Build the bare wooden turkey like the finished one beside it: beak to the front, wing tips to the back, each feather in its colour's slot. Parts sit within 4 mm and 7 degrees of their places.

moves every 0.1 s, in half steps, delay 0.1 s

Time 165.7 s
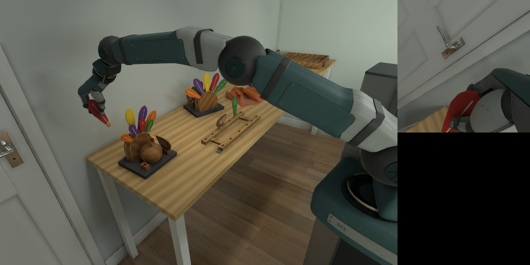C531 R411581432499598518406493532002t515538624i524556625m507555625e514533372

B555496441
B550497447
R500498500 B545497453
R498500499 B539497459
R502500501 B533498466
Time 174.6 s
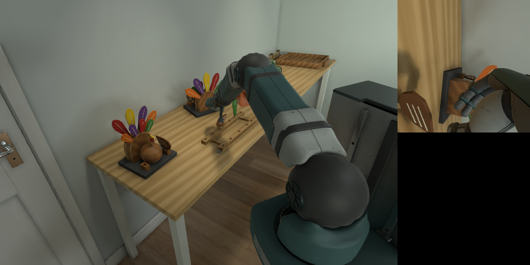C531 R520635521543565563420496559020t515529624i524564625m507564626e533551400

R505562498
R502550496
R499528497
hold
hold
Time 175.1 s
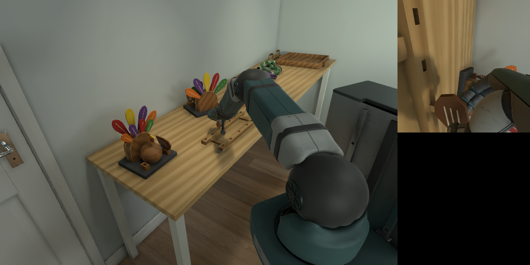C531 R520646521544564563420496560020t515529624i524564625m507564626e533559402

hold
Rt500505500i500496500m500494500
hold
Rt500505500m500494500
Rt500504500i500496500m500494499
Rt500504500i500496500m500494500
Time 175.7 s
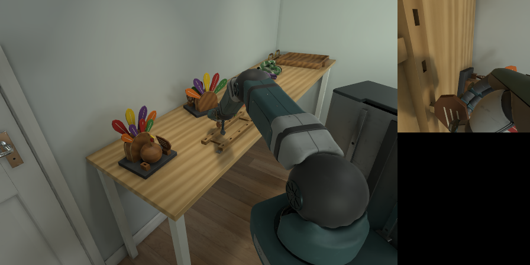C531 R520646521544564563420496560009t515535624i524560625m507557625e533559402

Rt500504500i500496500m500495500
Ri500496500m500495500
Rt500500499i500496500m500500499
Rt500500499i500495500
Rt500504499i500500499m499497499
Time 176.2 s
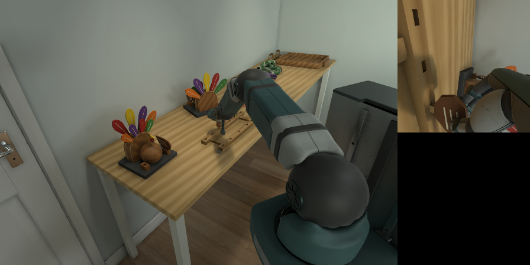C531 R520646521544564563420496560004t515535624i524554626m507554625e533559402

Rt500509498i499500499m499495499
Rt501513497i499498499m499493498
Ri499496499
Rt501510497
hold
hold
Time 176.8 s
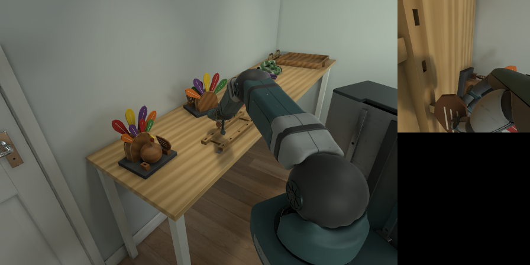C531 R520646521544564563420496560002t515538625i524555625m506553626e533559402

R501476503
R501450503
R497426501
R491414501500498500500
R482400501
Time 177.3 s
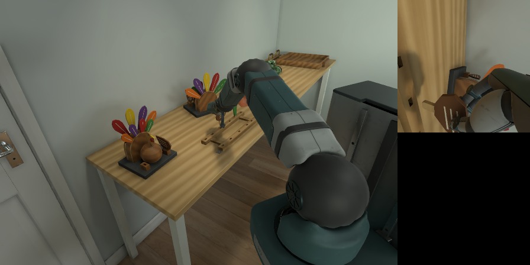C531 R519632521543564563419496559002t515538625i524555625m506553626e533549400

R474388500500496500500
R467380497500494500500
R460376496500494500500
R450382494500492500500
R437392491500490500500
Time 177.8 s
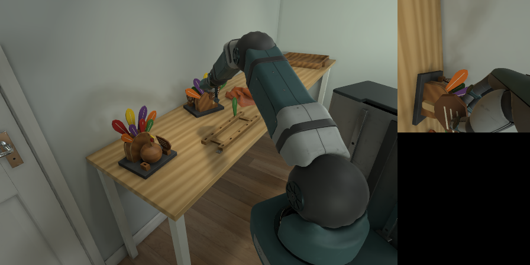C531 R510601521540564566417496555002t515538625i524555625m506553626e531532392

R415408486500488500500t500509497m500493496
R399424481501486498500
R386442476501484498500
R382456472503482499500
R378468466502482501500
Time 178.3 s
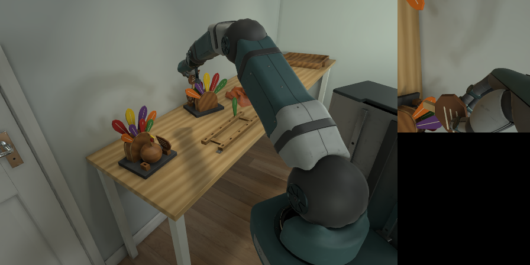C531 R483581516531563571410496543002t515537625i524555625m507553625e522527387

R376478460500482500500
R378484455500482500500
R378490450503480499500
R379494447503480499500
R381500443502482501500
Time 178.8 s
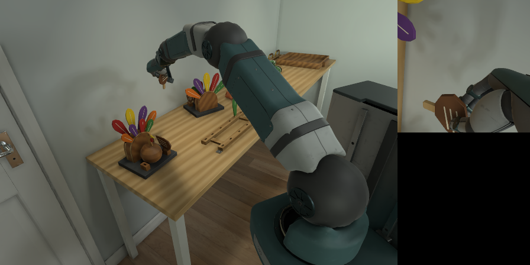C531 R450577504519562576404497527002t515537625i524555625m507553625e511528382

R382508439502482501500
R386514436502482501500
R390522432500482500500
R393530429500482500500
R398540428502482501500
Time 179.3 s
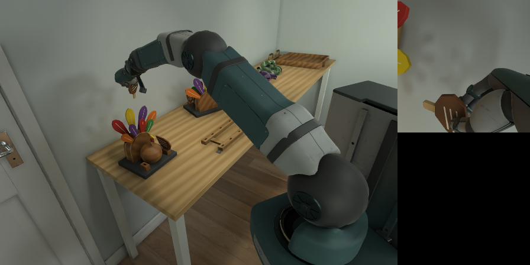C531 R420582487506561579401497510002t515537625i524555625m507553625e500531377

R402552428502482501500
R409564427502484501500
R417572430500484500500
R424582433500486500500
R433592437502488501500
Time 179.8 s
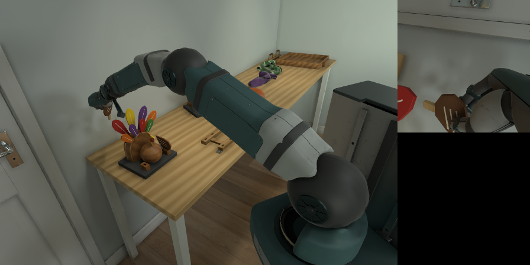C531 R396600469494560580400497496002t515537625i524555625m507553625e489539373

R445596444502488501500
R457592453500490500500
R467580464500494500500
R474566474500494500500
R485540485
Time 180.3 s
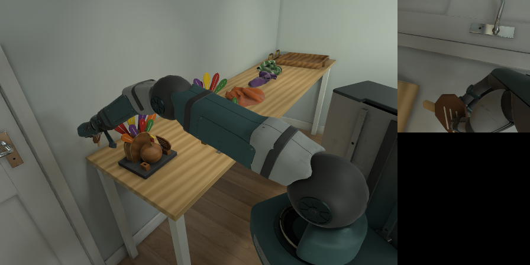C531 R385622458488560579401497488002t515537625i524555625m507553625e482552371

hold
hold
R501498498
hold
B497500506
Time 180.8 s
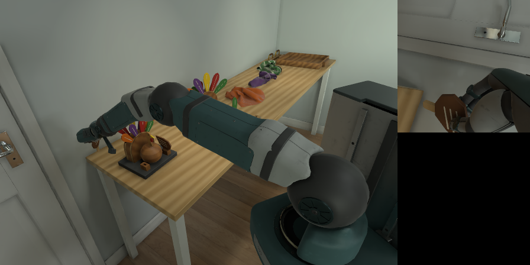C531 R384624457488560579401497488002t515537625i524555625m507553625e481554371

B493500516
B487500528
R501498498 B482499539
B477499550
R499498497 B473499558
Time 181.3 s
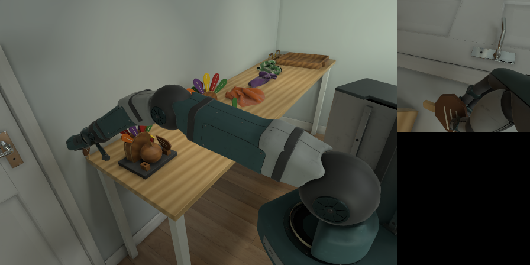C531 R377624438479560577403497476002t515537625i524555625m507553625e483554364

B470498564
B467498571
R500500497 B465498574
B464497577
B464497579
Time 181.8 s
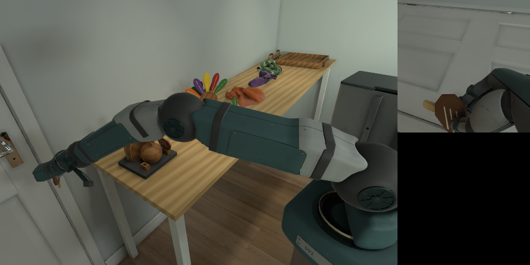C531 R369624394459560569413496451002t515537625i524555625m507553625e491554351

B464497577
B465497573
B467498571
R500500500 B470498564
B473498557
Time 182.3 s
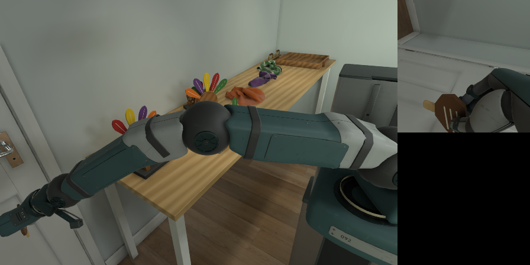C531 R373624348442560555429496429002t515537625i524555625m507553625e502554340

B477498549
R501500502 B482499537
B488499526
R498500501 B493499516
R498500501 B497499508
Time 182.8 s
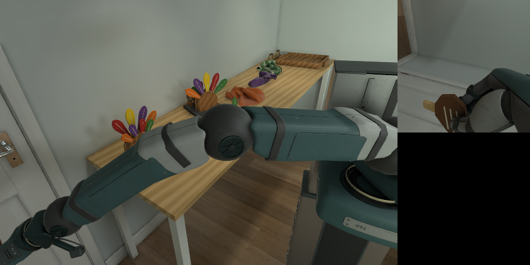C531 R379624328435560547439497421002t515537625i524555625m507553625e509553336

B495499503
B488499503
B479499503
B472499502
B465500501
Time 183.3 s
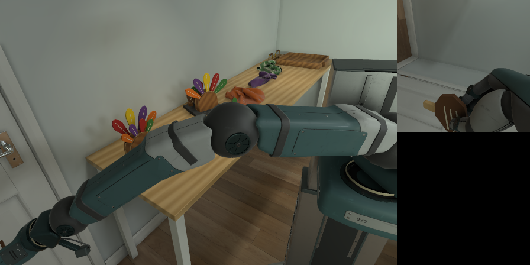C531 R383624331434560546440497420002t515537625i524555625m507552625e512554342

B458500502
R501500502 B451500504
B446499506
B441499507
B437500507
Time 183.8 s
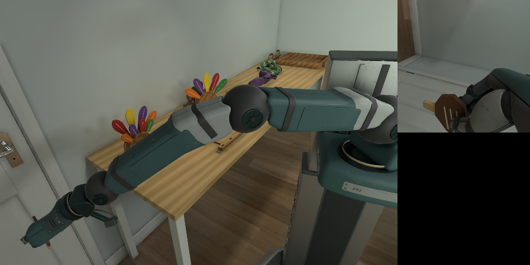C531 R394624350433560544443497418002t515537625i524555625m507553625e523554365

B434500507
Rt499509497m499493496 B431500509
B429499510
B428500510
B428500510
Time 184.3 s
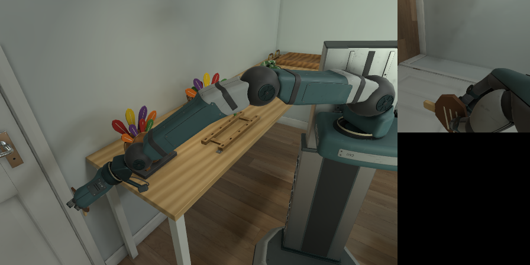C531 R409624378432560542446497416002t515537625i524555625m507552625e537554397

B429500510
B431499512
B434499511
B436500509
B441500507
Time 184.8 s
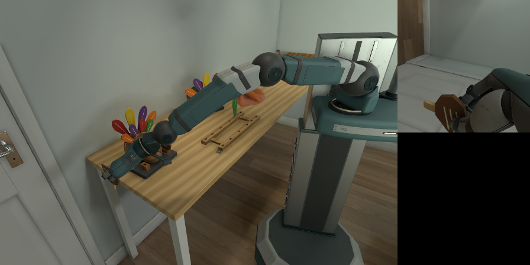C531 R422624405430560539449497414002t515537625i524555625m507552625e550554428

B445500509
B451500509
B458500507
B464500507
B471500505
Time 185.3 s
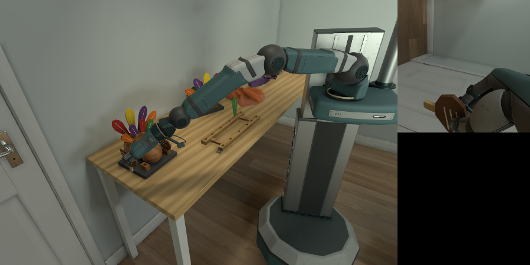C531 R431624423429560537451497413002t515537625i524555625m507552625e558554450

B479500504
B487500502
B494500502
hold
hold
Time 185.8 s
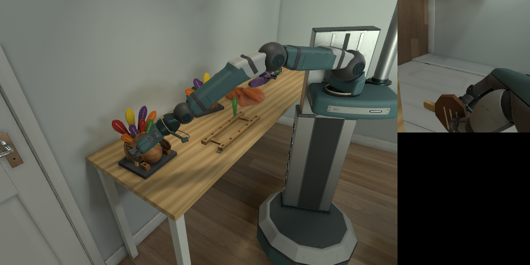C531 R433624428429560537452497413002t515537625i524555625m507552625e560554456

R501506520503502497500 B500500500
R500512543506504492500
R499516556508504490500
R499520558508504490500
R502526551508504492500
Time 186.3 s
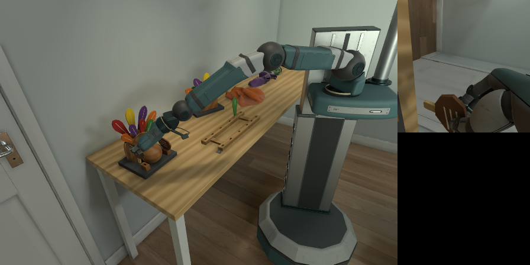C531 R433628439434562542449504414002t515537625i524555625m507552625e559554460

R501530541506502492500
R502532524
R500528508
R500518502
hold
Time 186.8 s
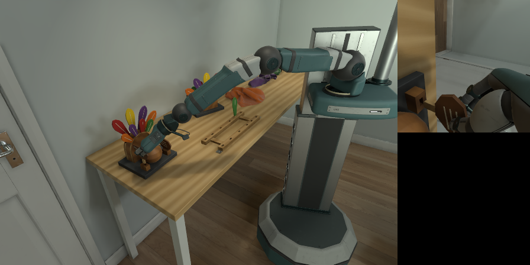C531 R433635444436563545449509415002t515537625i524555625m507552625e558558462

hold
hold
R500504500
R500510500498500500500
R500514500
R500516500
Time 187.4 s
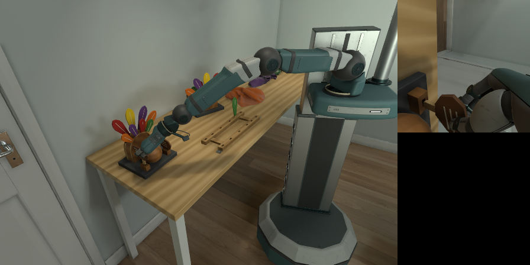C531 R434637444436563545448508415002t515537625i524555625m507552625e557559462

hold
hold
hold
R500500500500500500500
hold
R500508502500500502500
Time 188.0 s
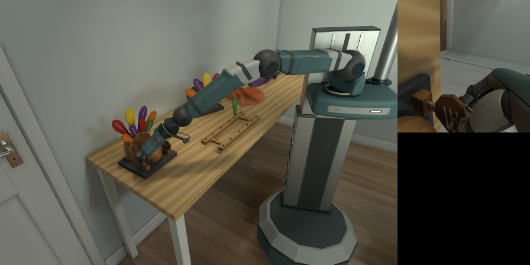C531 R433638444436563545448508415002t515537625i524555625m507552625e557561462

R500516502
R500518502
R500516500
hold
hold
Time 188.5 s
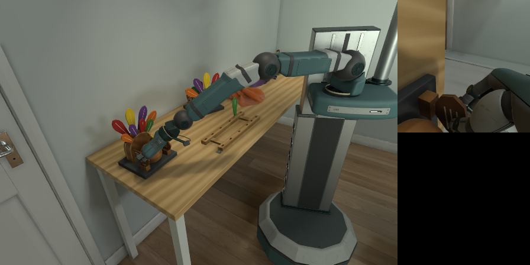C531 R433642445436562545448508415002t515537625i523554625m507552625e557563462

Rt499507498i500498499m499495498
Rt500502499i500499499m500498499
Rt500499500i500501500m500501500
Rt500497500i500503500m500503500
Rt500495500i500505500m500505500
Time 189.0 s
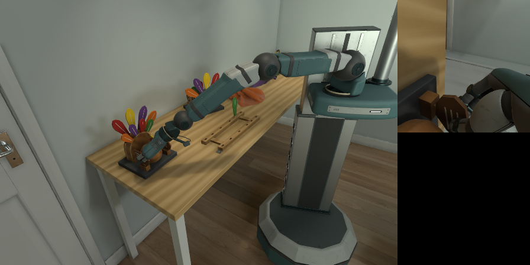C531 R434642445436562545448508415005t515534625i524556625m507553625e557563462

Rt500494500i500507501m500510500
Rt500497499i500505500m500508500
Ri500503500m500505500
Rt501501500
hold
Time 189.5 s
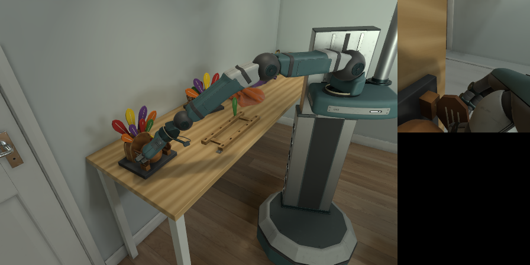C531 R433642445436562545448508415017t515530624i524562625m507563625e557563462

hold
hold
R500472500t500499500i500502500m500502500
R502442500
R502420500
R503412503t500499500
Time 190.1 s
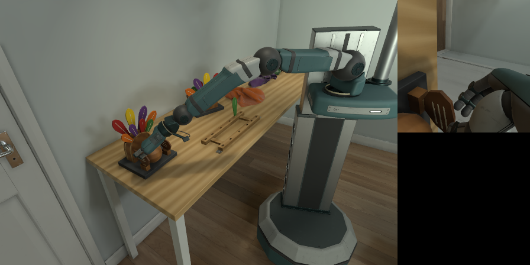C531 R434632445436562544448508415019t515530625i524564625m507564625e558555462

R509408522498506499500
R521414546493512496500
R537440578486520493500
R550468599483526490500
R559484612481530488500
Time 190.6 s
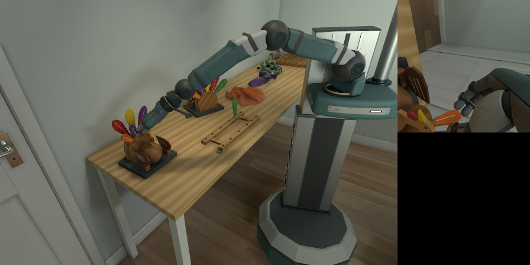C531 R442614460445569547438503422020t515529625i524564625m507564625e564534468

R565492610479532489500
R571494609479532490500
R574496608479534490500
R578496605479534490500
R583498602477536491500
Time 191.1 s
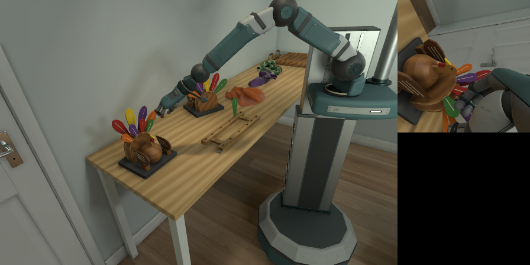C531 R461612487465582545417496444020t515529625i524564625m507564625e574518480

R588498597477538491500
R590498594477538491500
R595500591477538491500
R600502586478540493500
R603500581476540493500
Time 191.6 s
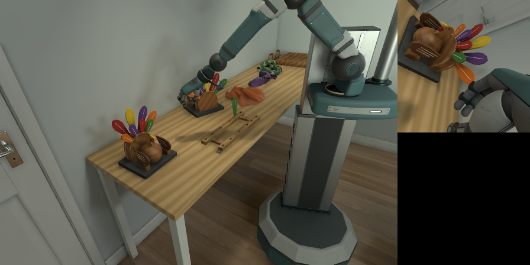C531 R487613510485592535403493477020t515529625i524564625m507564625e587506488

R606502576476542493500
R611504571476544495500
R612508564476544495500
R607512555479542497500
R599516545481538496500
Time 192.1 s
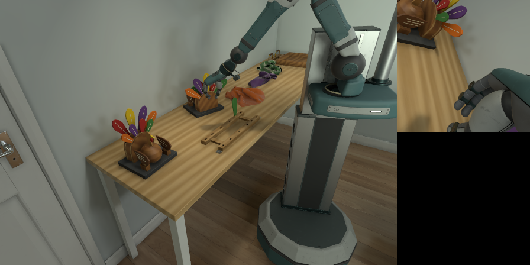C531 R516614525499599517402496517020t515529625i524564625m507564625e601498493

R580528533485530497500
R559536523489524498500
R532526515
R510510508498504499500
hold
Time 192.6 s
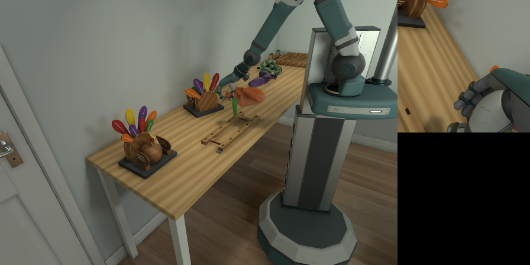C531 R529620530502600508406499535020t515529625i524564625m507564625e604497496

R500500502
hold
hold
hold
R500500502500500500500
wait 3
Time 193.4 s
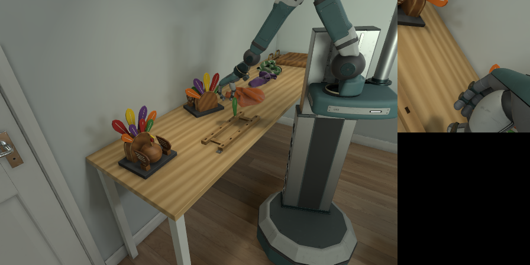C531 R530620530502600508406499535020t515529625i524564625m507564625e604497496

B501500495
B505500483
B510500465
R500500500 B515499449
B518499438
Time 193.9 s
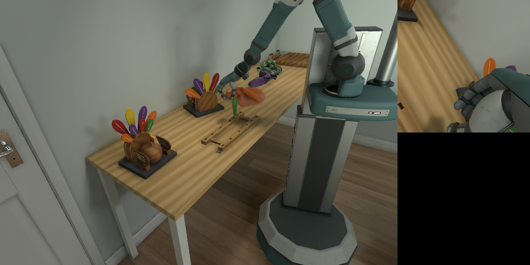C531 R533620537503600508410499543020t515529625i524564625m507564625e603497496

B520499435
B519499438
R500500500 B516499446
B512499459
R501500502 B507500477
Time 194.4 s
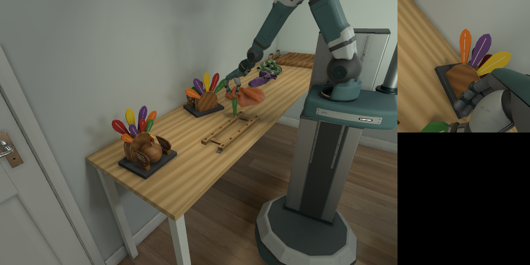C531 R541620551505600507421499561020t515529625i524564625m507564625e602497496

R500500500
hold
R500500500
hold
hold
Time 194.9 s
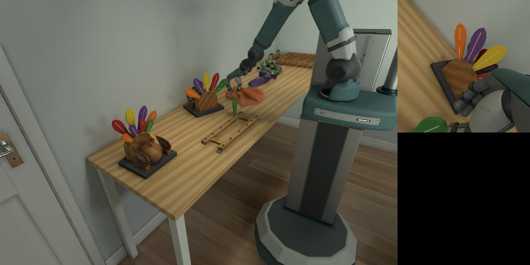C531 R542620552505600507422499562020t515529625i524564625m507564625e601497496

hold
hold
R501530497
R501560495
R501578495
R502580496
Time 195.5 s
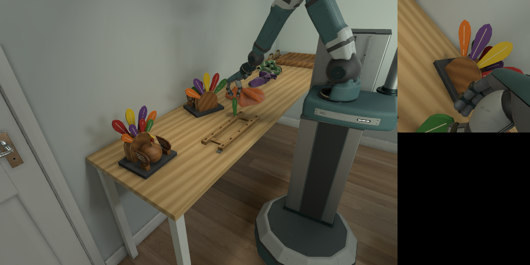C531 R542629551505600507422499562020t515529625i524564625m507564625e596502501

R502570496
R503554498
R502530499
hold
hold
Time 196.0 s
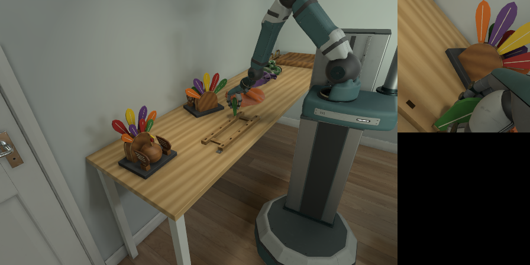C531 R542643551505600507422499562020t515529625i524564625m507564625e589509508

hold
R500500500
hold
hold
R499500498
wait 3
Rt500506500i500496500m500495500
hold
Ri500496500m500495500
